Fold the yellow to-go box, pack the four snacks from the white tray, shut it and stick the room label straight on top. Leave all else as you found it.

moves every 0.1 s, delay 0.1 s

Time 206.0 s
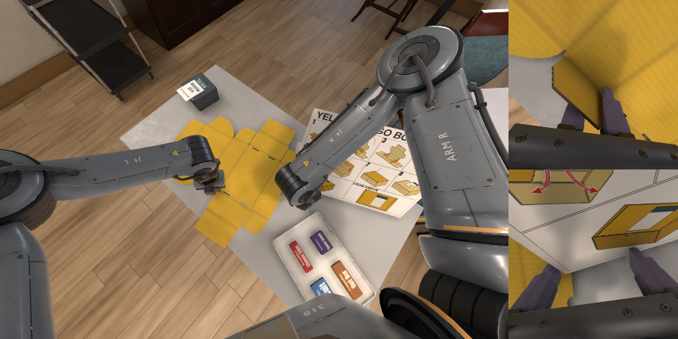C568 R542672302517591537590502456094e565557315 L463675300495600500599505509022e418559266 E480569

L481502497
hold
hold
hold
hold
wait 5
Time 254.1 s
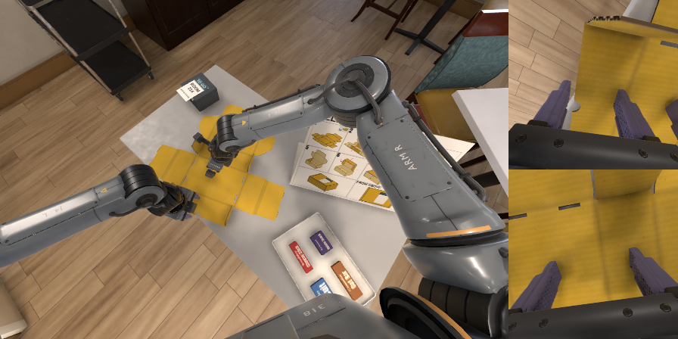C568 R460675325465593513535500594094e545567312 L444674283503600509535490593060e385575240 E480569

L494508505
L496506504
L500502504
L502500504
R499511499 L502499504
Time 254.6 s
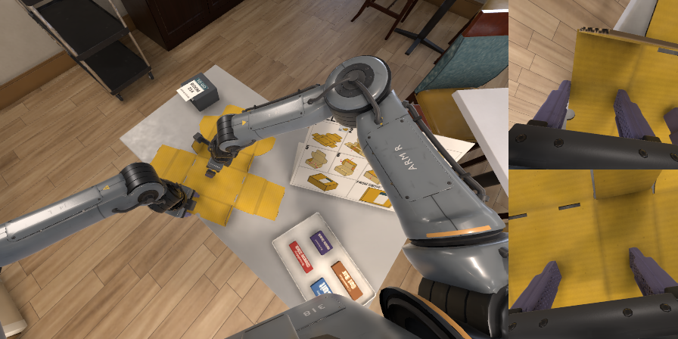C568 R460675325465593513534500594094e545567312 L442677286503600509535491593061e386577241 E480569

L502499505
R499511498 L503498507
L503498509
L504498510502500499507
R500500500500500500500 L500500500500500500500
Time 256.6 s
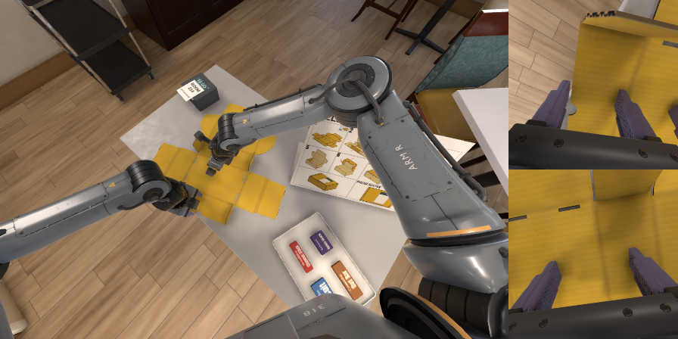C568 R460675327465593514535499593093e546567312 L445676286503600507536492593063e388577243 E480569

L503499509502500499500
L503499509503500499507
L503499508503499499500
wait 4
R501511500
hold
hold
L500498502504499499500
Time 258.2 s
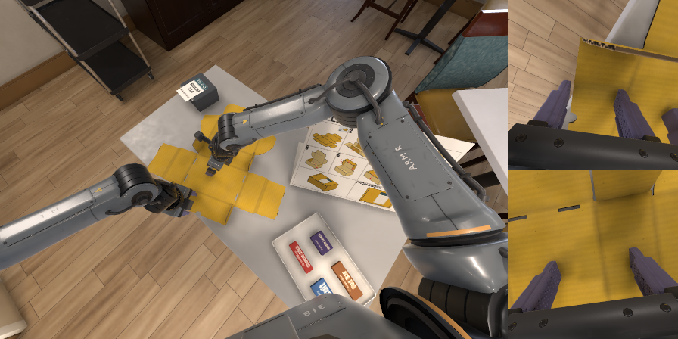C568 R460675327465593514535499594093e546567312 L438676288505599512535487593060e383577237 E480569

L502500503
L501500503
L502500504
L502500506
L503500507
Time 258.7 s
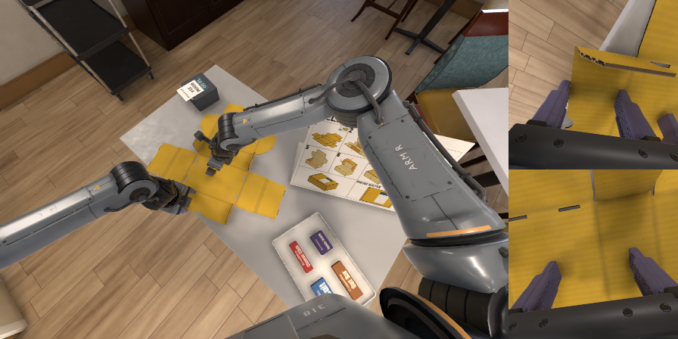C568 R460675327465593514535499594093e546567312 L439676289505599512535487593062e384577238 E480569

L503500508
L503499508502500499506
L503499507503500499500
hold
hold
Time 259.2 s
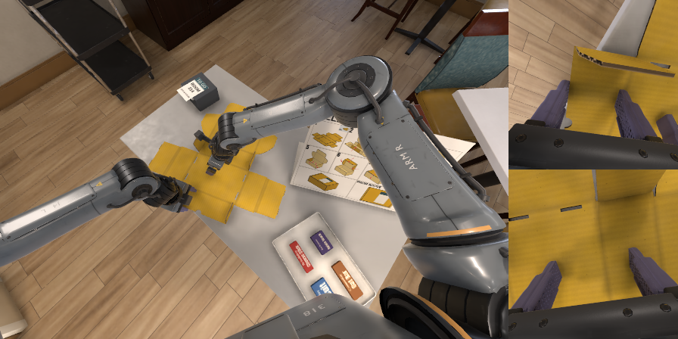C568 R460675327465593514535499594092e546567312 L439676290504599511536488593062e385577239 E480569

hold
hold
L504499506
L504498507
L503497508502500499500
L503495510501500500500
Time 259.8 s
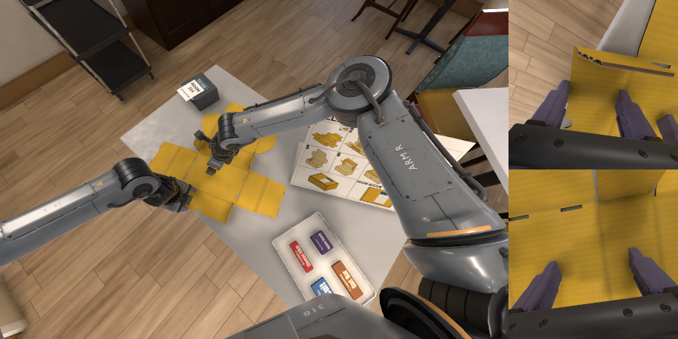C568 R460675327465593515536499593092e546567312 L439676291504599511536488592063e385577240 E480569

L504490510500500500500
R500500501501500500500 L500502498
hold
L500504496
hold
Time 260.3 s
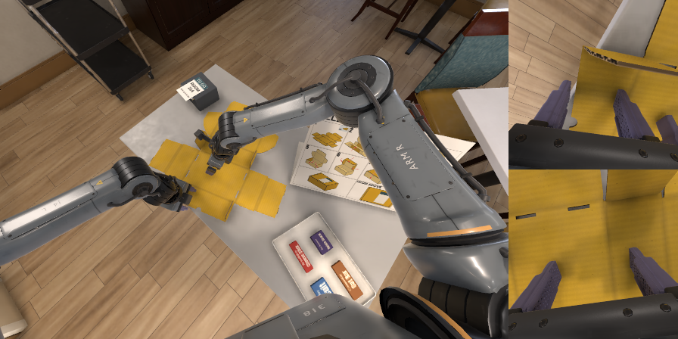C568 R460674327465593514535499594094e546567313 L439676291504599511536489592059e385577240 E480569

hold
L493494502505507497500
L485488504511515493500
R499503499500501500500 L479490505516520490500
R500506499501502499500 L480497505517521490500
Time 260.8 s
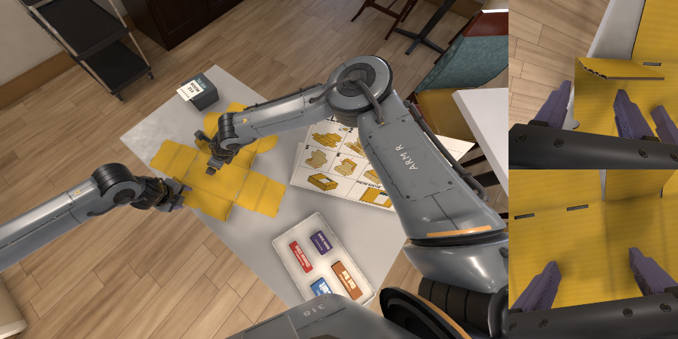C568 R460675328465593515536498593094e546567312 L434672293516596523551472581059e377576226 E480569

R502509500502502499500 L486506505512515492500
R503511500502502499500 L493512505507509495500
R503512500 L498510504
L501504503
L502500502
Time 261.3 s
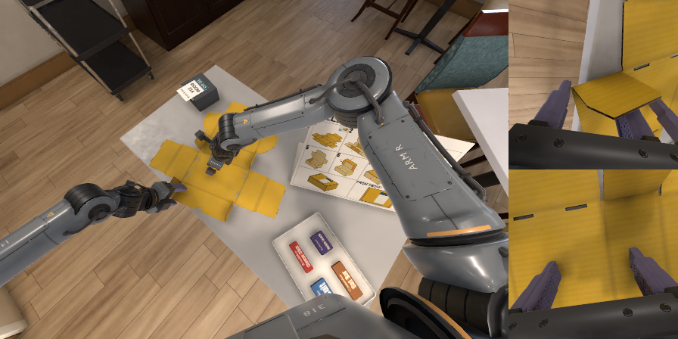C568 R461675328465592515538499593094e546567312 L430676295528591531560458568060e373579218 E480569

L502499503
L502497503501500500500
L502494504
L502490504
L503487505
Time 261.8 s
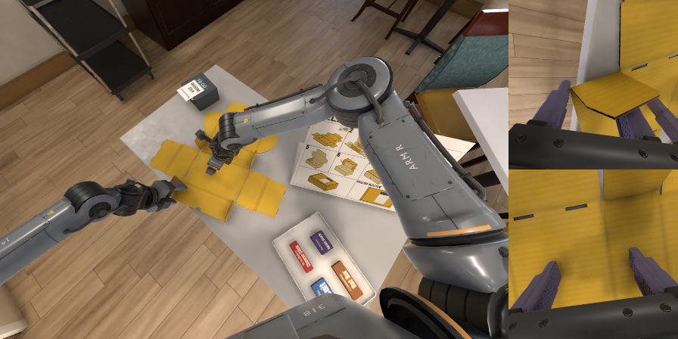C568 R461675328465592515538499593093e546567313 L430674296527591531560459568061e373578218 E480569

L503485506
R502511499503501498500 L504484508e500489504
L505483509e501491505
L506482510e501494504
L507484511e502495506
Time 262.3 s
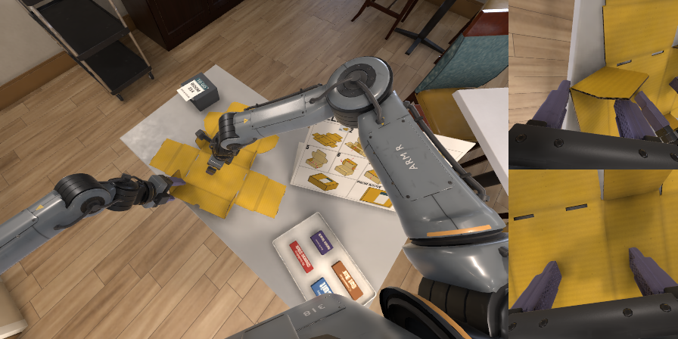C568 R461675328465593515538499592093e546567313 L431666299527591531560459568061e374574220 E480569

L506488510e502496506
L502494501e499498498
L498502489e496500490
L495508483
L495511484
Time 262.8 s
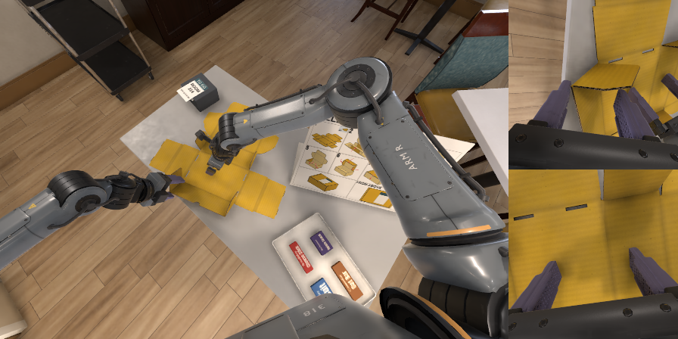C568 R461675328465593515538499592093e546567312 L430665297528591531560458568060e373573217 E480569

L497507490
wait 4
L500501498
hold
L500501498
hold
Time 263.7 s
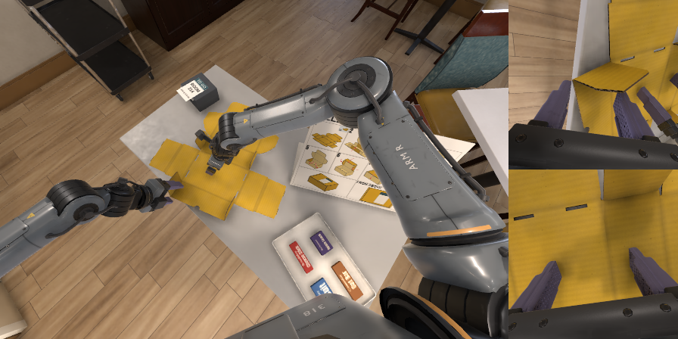C568 R461675328465593515538499592093e546567312 L430667295528591532560458568059e372574215 E480569

hold
L516506490497487501500
L531512484495476503500
L532516489495478504500
L523515499495485503500
L513508506496493502500
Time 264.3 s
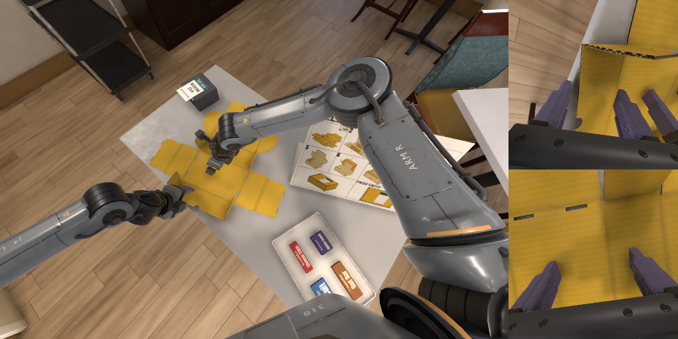C568 R461675328465593515538499592094e546567312 L441673291514594531539466586059e377579226 E480569

L507501508497498501500
L504492509496500502500
L505484510494500503500e513486524
L506482514492500503500e518483529
L507484516491500504500
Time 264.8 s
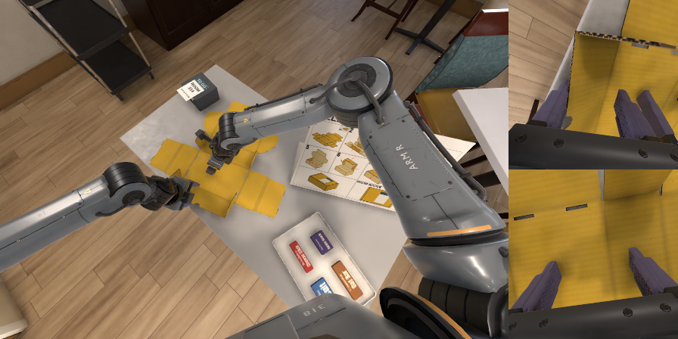C568 R461675328465593515538499592093e546567313 L444668296509598520538478590061e384574239 E480569

L507487518491500504500
L507490518491500504500
L505494511490500504500
L502498503491500504460e521490520
L500499499495500503460
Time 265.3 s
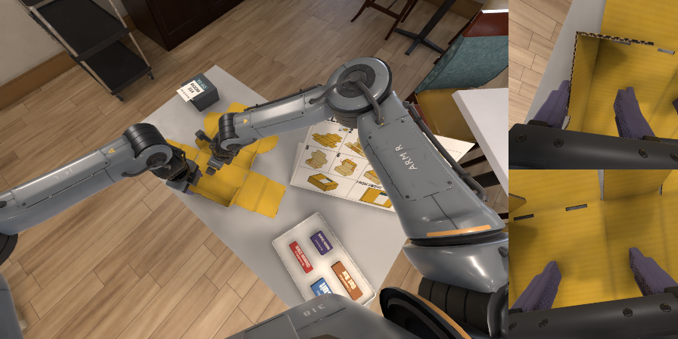C568 R461675328465593515538499592093e546567312 L447664301501600501539498592060e397569253 E480569

L500499499498500501460
hold
hold
L501500500501500500460
L501501500501500500462
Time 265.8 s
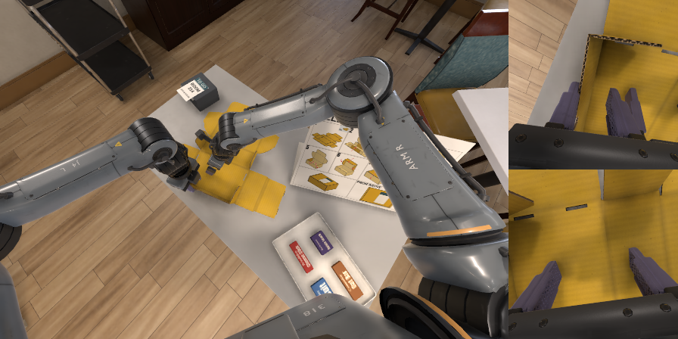C568 R461675328465593515538499592093e546567312 L447663301499600500539501592023e398568254 E480569

hold
L500501500500501499500
hold
L500502499
L500504499
L500507499
hold
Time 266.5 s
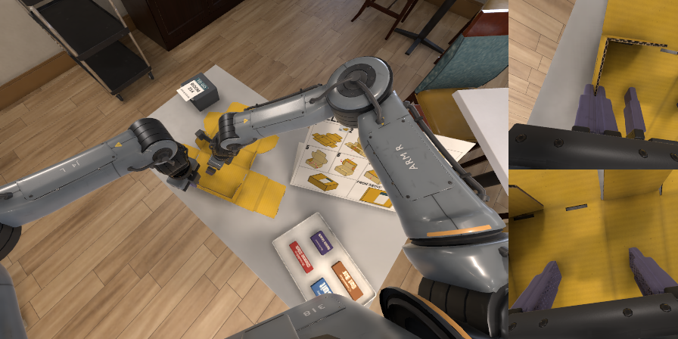C568 R461675328465593515538499592093e546567312 L447663302500600500540500592002e398568254 E480569

hold
R509490496503501498460
R517470493502501498460
R524458495497500497460
R532460498491499495500
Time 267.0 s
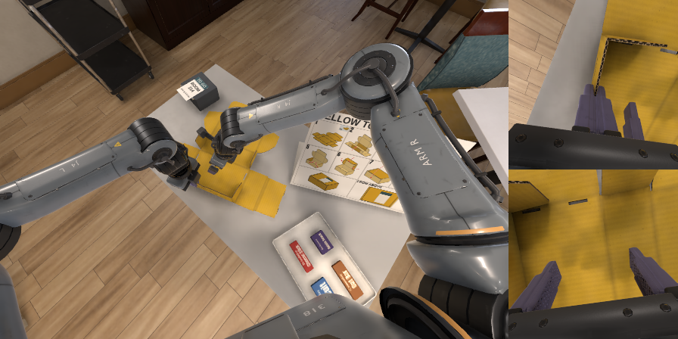C568 R467664326468594515539499592083e553559314 L447663302500600500540500592002e398568254 E480569

R539465498484499493463e528471500
R544470500480499492500
R546478506478498493500
R547487513477497494500
R546497519477497495500
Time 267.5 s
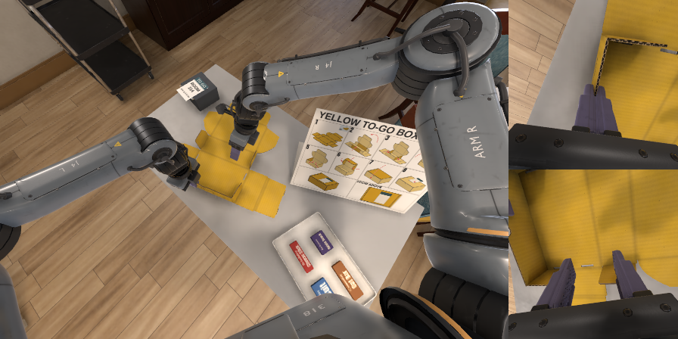C568 R491650328480596480538527589046e567550314 L447663302500600500540500592002e398568254 E480569

R541502522479497497500
R525503514486498499500
R509501504
hold
hold
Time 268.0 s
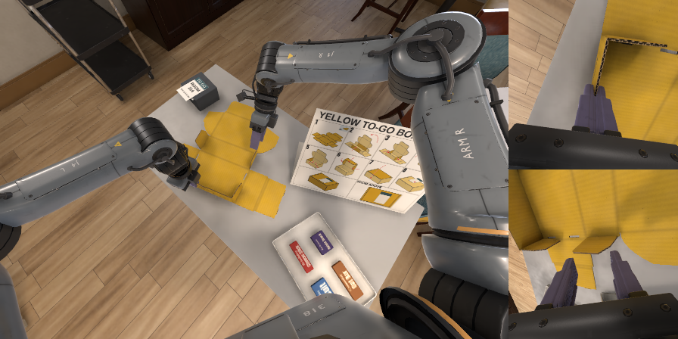C568 R502651334483590460536544582046e565552314 L447663302500600500540500592002e398568254 E480569

R499510498
R498519496
R498523494
R497521493
R496514488
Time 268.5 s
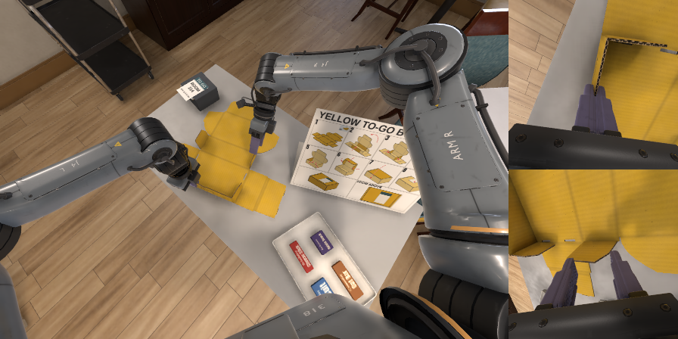C568 R501660332483590460536544582046e564558315 L447663302500600500540500592002e398568254 E480569

R493503484
R493494482502500499500
R492489479504499499500
R491490475505499498500
R490493474507500497484
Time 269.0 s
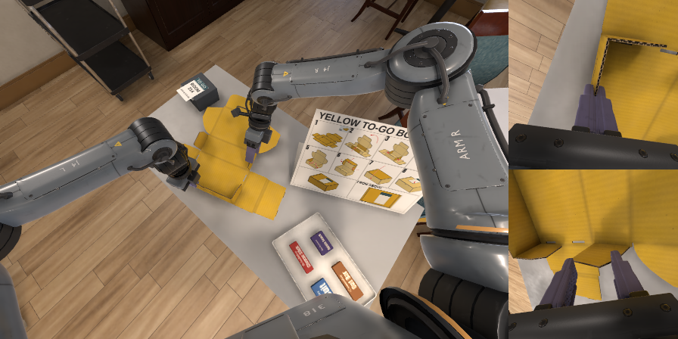C568 R497657323485593466537537585048e567555314 L446663301500600499541501591003e398568254 E480569

R490497474509500496500
R491502475510500496500
R490507473511499495500
R490512470512499494500e474494497
R491516471511500495500e472499497
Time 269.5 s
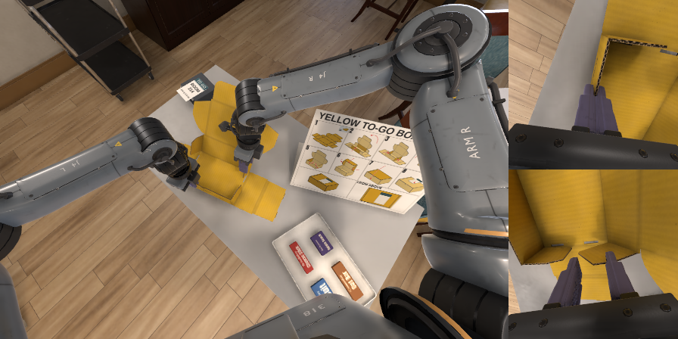C568 R491656310495600492539510591031e560549313 L447663301500600499541501591003e398568254 E480569

R494518475509500496500
R497518482506500496500
R500517487503500497500
R503514494
hold
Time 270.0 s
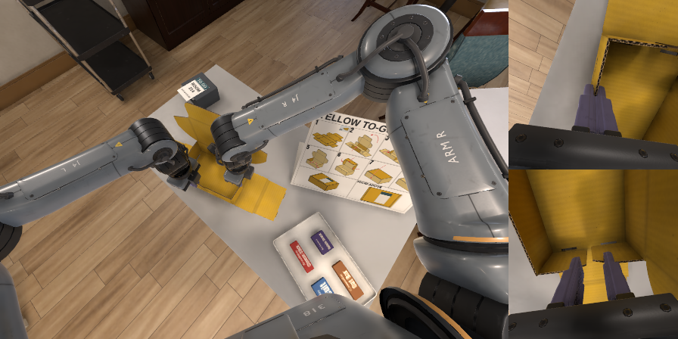C568 R487659303500600501539499592029e550549312 L447663302500600500541500591003e399568254 E480569

hold
hold
L500505499
Re501504501 L500503499500499500527e501495501
hold
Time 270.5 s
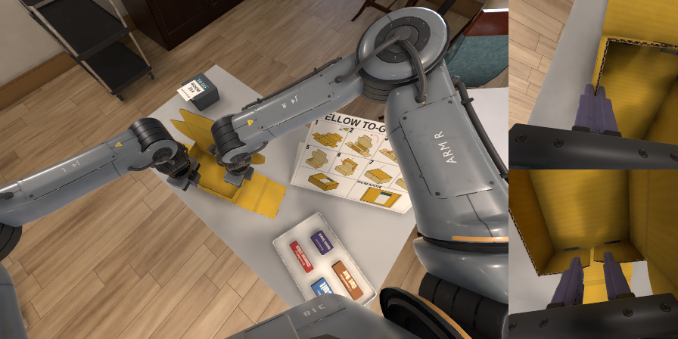C568 R488660303499600501539500592030e550550312 L447663302500600500540500591002e399567254 E480569

L500502499
hold
hold
hold
L501497500500499500520
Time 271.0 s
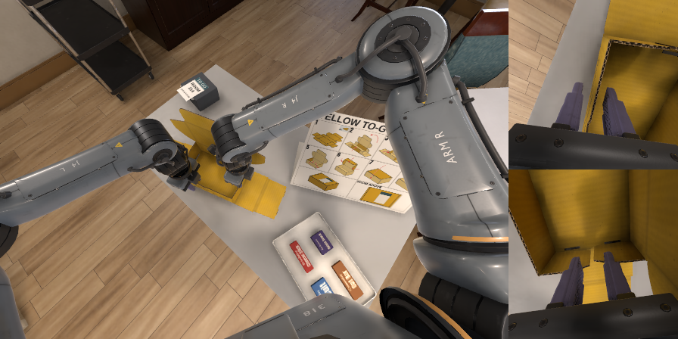C568 R488660303499600500539500592030e550550312 L446663302500600500540500592029e399567254 E480569

L500479502e501476500
L499462506500496500500e504457500
L496470510500484499500e503471499
L496489512500473498500e501496500
L496500514500468498500e501508502
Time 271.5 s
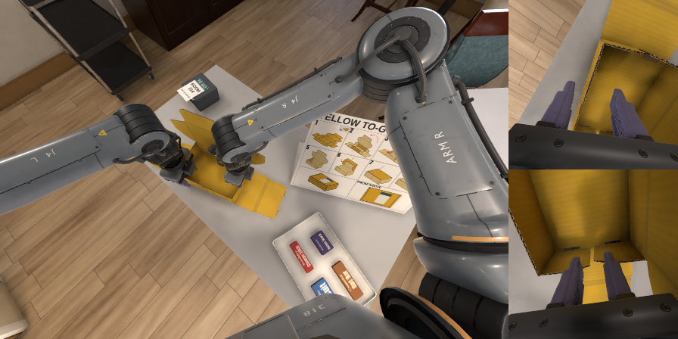C568 R488660303499600500539500592030e550550312 L445652305501600501517499598049e399556254 E480569

L495502517500467499500e502508503
L493504517500467499500e502510503
L493503517501468498500e502504502
L493504517501468498500e504499503
L494503518501467499500e505502504
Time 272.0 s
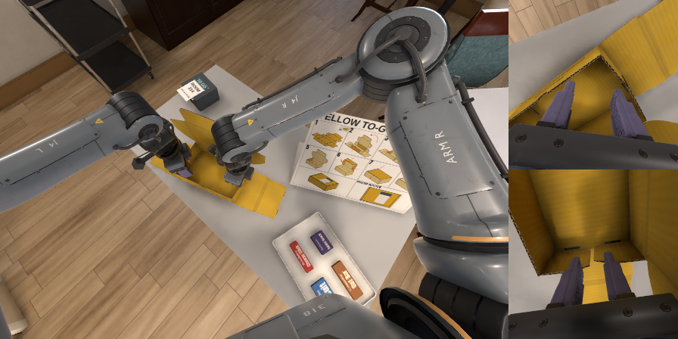C568 R488660303499600500539500592030e550550312 L441653315503600503456499590049e401558256 E480569

L494503518501467499500e506508505
L494503518501468499500e504510504
L494503517501468498500e505510504
L495508514500469498500e504512505
L497521510500480499500e507516505
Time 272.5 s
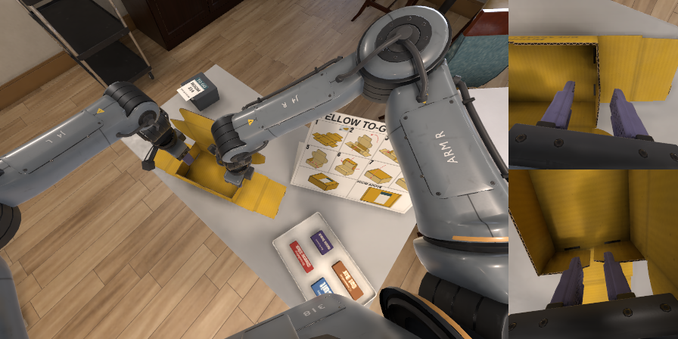C568 R488660303499600500539500592030e550550312 L438656324504600506412500548049e404564258 E480569

L500535506500491500500e509520505
L502543501
L503542499501500500460
L503530499501500500460
L502516500501500500460
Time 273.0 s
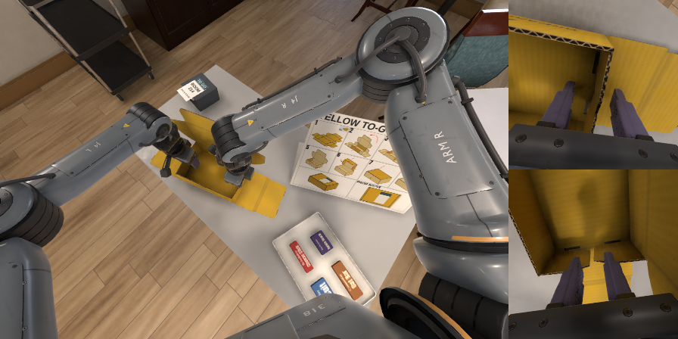C568 R488660303499600501539500592030e550550312 L438675326503600506408500540049e408575260 E480569

hold
L500502499500500500460
L501502499500500500470
hold
hold
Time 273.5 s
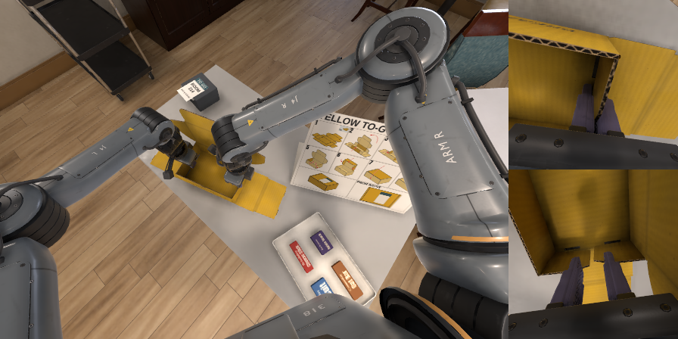C568 R488660303499600500539500592030e550550312 L438676326503600507408500540007e408576260 E480569

hold
hold
R507490499500505500510
R511475497501511500500
R510476495502521501500
R511489493502530501500
